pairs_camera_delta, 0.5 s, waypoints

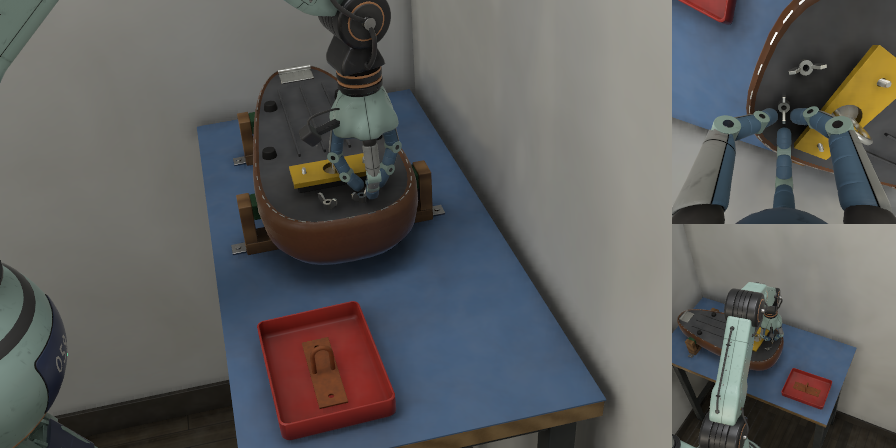R 47 -58 1193, 10 81 57, -15 -56 82, 18, tips 0 -17 147, 15 9 146, -14 9 146. Base. Camera 767, -10 -82 -57

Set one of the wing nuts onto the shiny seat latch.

position x=+0 y=+3 z=+2 rotation rx=-0.4 ry=+0.0 rz=+0.2 grip=-10 thumb thumb_x=+0 thumb_y=+5 thumb_z=+0 index index_x=-4 index_y=-2 index_z=+0 middle middle_x=+4 middle_y=-2 middle_z=+0 | base forward=+0 left=-1 turn_left=+0.0
